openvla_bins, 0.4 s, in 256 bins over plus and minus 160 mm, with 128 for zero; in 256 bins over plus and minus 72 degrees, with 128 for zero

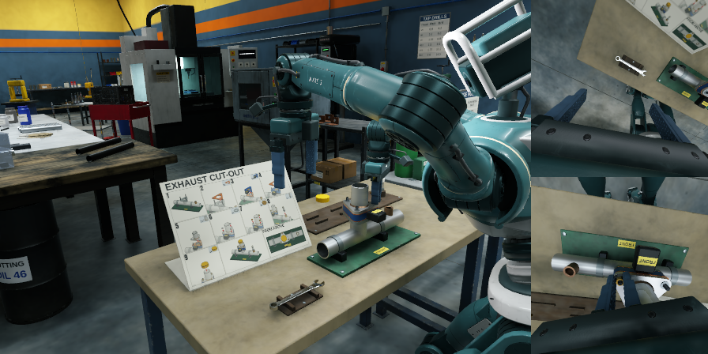R 336 67 1150, 3 96 28, -51 25 -82, 14. L 63 -5 781, 4 96 28, 60 -25 76, 110. Base. Camera 554, -4 -96 -28

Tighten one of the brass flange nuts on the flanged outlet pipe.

128 128 129 127 95 118 67 128 128 128 128 128 128 255 128 128 128
